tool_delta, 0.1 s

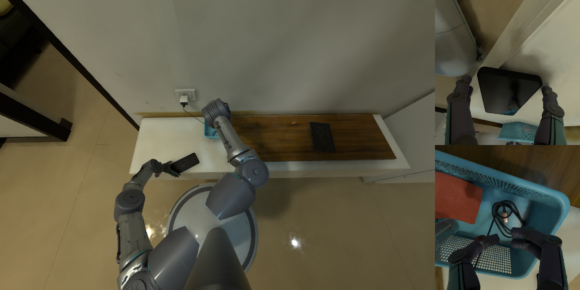R 4 771 459, 0 100 0, 38 0 -93, 12, tips 0 -15 85, 8 9 85, -8 8 85. L -248 816 222, 37 91 21, -56 4 83, 83, tips 0 50 96, 8 -49 97, -8 -49 97. Camera 831, 0 91 41, 100 0 0

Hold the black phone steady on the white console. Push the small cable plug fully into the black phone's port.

R500500500500500500494t500505500i500498500m500499500
